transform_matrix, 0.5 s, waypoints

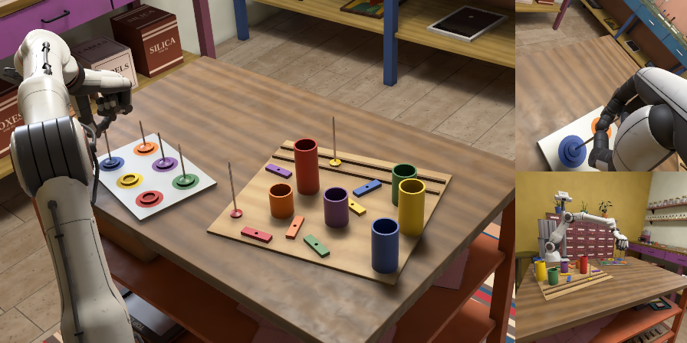R 562 516 96, 4 -1 -100, 98 19 3, 0, tips 24 56 154, 27 76 156, 9 64 89, -15 62 79, -32 59 72. Base. Camera -312 -599 902, 64 51 -57, 57 -82 -10
matrix: -0.190 0.981 0.037 0.562 0.982 0.190 -0.011 0.516 -0.018 0.035 -0.999 0.096; gripper: 0.000; thumb: 0.024 0.056 0.154; index: 0.027 0.076 0.156; middle: 0.009 0.064 0.089; ring: -0.015 0.062 0.079; little: -0.032 0.059 0.072
base: 0.000 0.000 0.000

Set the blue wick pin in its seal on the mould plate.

matrix: -0.190 0.979 0.072 0.558 0.982 0.190 -0.002 0.515 -0.015 0.070 -0.997 0.092; thumb: 0.026 0.066 0.150; index: 0.028 0.067 0.151; middle: 0.009 0.065 0.089; little: -0.031 0.059 0.072
